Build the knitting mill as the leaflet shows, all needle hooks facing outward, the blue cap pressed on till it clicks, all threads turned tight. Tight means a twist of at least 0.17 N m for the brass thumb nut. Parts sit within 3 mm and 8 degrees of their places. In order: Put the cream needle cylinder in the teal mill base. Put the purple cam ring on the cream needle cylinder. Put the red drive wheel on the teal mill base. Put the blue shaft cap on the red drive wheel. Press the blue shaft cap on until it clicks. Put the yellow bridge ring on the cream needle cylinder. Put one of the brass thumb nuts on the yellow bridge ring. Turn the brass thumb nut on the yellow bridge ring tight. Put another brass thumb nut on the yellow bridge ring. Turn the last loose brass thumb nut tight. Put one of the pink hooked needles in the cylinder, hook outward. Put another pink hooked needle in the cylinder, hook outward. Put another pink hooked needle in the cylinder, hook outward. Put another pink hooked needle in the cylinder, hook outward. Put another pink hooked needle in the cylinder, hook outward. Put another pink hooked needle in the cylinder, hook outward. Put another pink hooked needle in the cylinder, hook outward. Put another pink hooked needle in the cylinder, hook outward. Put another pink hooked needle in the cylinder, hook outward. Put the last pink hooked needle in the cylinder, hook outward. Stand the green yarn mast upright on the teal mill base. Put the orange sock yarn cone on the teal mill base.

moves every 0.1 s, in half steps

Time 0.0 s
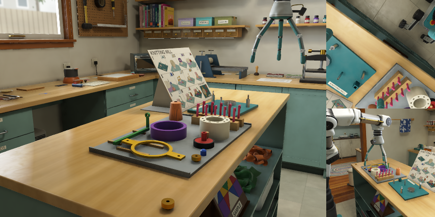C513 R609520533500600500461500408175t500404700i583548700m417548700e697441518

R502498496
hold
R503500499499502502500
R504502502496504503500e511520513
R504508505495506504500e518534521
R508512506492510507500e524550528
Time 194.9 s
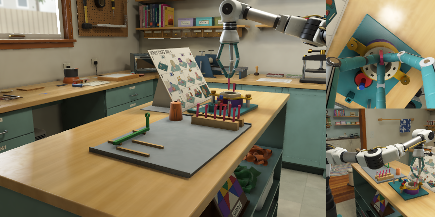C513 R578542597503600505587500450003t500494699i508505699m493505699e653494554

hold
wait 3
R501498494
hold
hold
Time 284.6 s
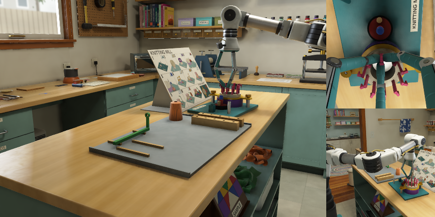C513 R573550578498600499467500594003t500494700i508505699m493504699e658498554

R502510496
R502508496
hold
hold
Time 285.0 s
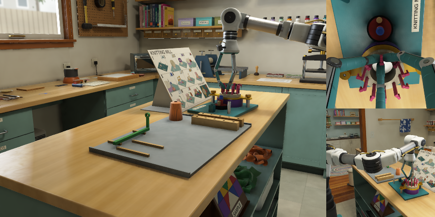C513 R573552578498600499467500594003t500494700i508505699m493504699e658498554

hold
hold
Rt500503499i496497499m504497498
Rt500501500i500500501m500500501
Rt500499500i501501500m499501500
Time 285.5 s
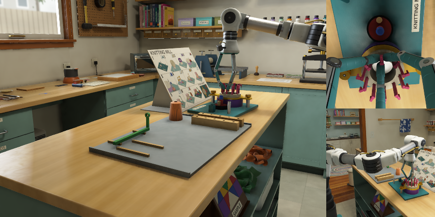C513 R573552578498600499467500594005t500493700i509506700m492505700e658498554

Rt500498500i501501500m499501500
Rt500498499i502501499m498501499
Rt500497500i502501500m498501500
Rt500493500i504502500m496502500
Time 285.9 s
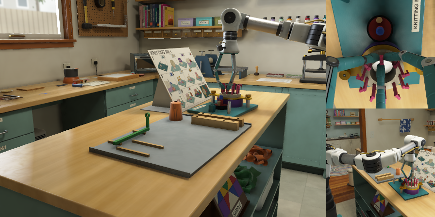C513 R573552578498600499467500594010t500490700i511507699m490506699e658498554

Ri503501500
hold
hold
R500486496t500498500i502501500m498501500
R500468496
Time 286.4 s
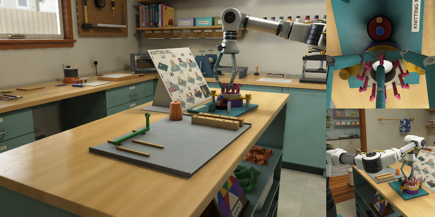C513 R573552578498600499467500594020t500483700i514508699m486508700e658498554

R484454478496504503500
R459448449493508505500
R432456419487514507500
R411470397485518508500
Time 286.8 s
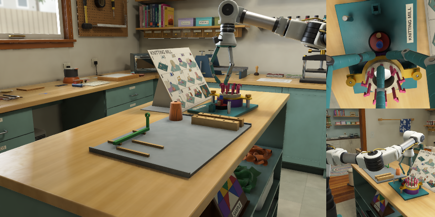C513 R568545572496600496471503596022t500483700i515509699m485509700e654497554

R403484387480522508500e441498496
R401492383477526509500
R401496383475528509500
R401498383472530510500
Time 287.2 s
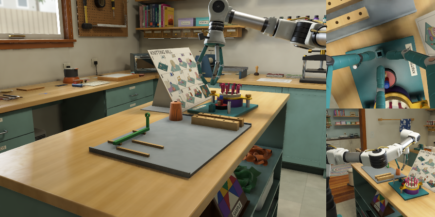C513 R551543554490598485484513598022t500483700i515509699m485509700e643496554

R400500385469532511500
R402500386466532509500
R403500384464532508500
R403500384462532507500
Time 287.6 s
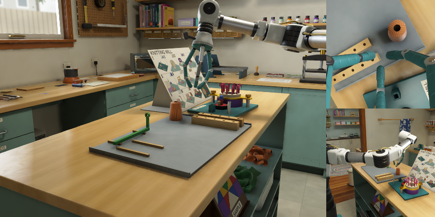C513 R532543532480593469502532595022t500483700i515509699m485509700e633499552

R401500383462532507500e447524486
R403500384463532506500
R401500383462530503500
R401502383462528503500
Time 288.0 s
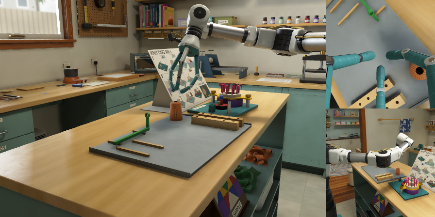C513 R514543512471584454517551584022t500483700i515509699m485509700e623503549

R400502385463526501500
R400502385464526499500
R401502383466524500500
R401508383469522499500
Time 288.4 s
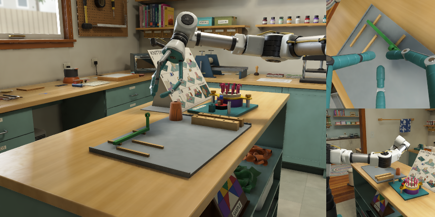C513 R497543493464574443528567569022t500483700i515509699m485509700e611509544

R407524388471518499500
R417546400476514499500e438546454
R437558422480512499500e456548463
R461558453487508500500e478542477
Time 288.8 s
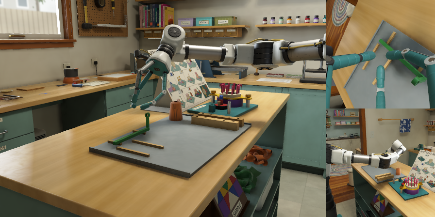C513 R483550477461566436534575557022t500483700i515509699m485509700e600515537

R484544478
R497524494496502503500
hold
hold
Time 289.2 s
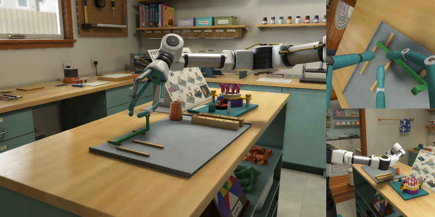C513 R482555476459564435534577554022t500483700i515509699m485509700e599519536

R502496496
hold
R502500496
R501518498
R501538498
R501560498
